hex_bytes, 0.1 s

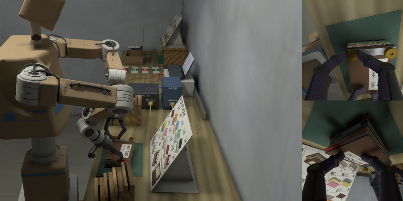R -135 794 1324, 46 76 45, -70 0 71, 33, tips 0 -25 146, 0 25 147. L -157 785 1465, 0 100 -1, 99 0 -14, 19, tips 0 18 146, 0 -17 146. Base. Camera 859, 1 37 93, 100 -2 0

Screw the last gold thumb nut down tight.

800800800800800800B448008008008008008007FC8088068017FEA64FAD800800800800800800800800800
